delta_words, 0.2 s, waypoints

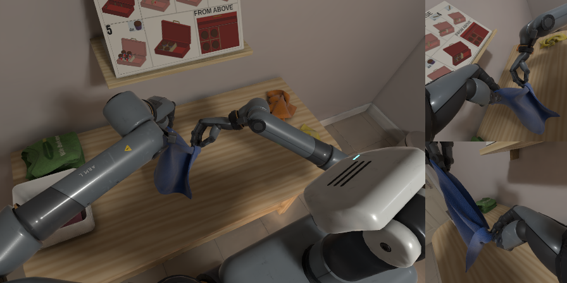R 29 763 524, -43 69 -58, -79 1 61, 0, tips 17 46 120, 25 59 125, 6 58 125, -13 52 121. L -67 604 465, 2 100 9, -31 9 -95, 0, tips 16 -43 124, 24 -54 126, 6 -52 125, -13 -47 121. Base. Camera 1757, 8 81 58, 100 -10 0

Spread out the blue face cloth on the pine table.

R left 2 up 2 near 2 tipaway 0t501503498i499492497m500497498r500503500 L left 2 up 4 tipright 1t507463479i498526488m500513494r499500500 B500500500
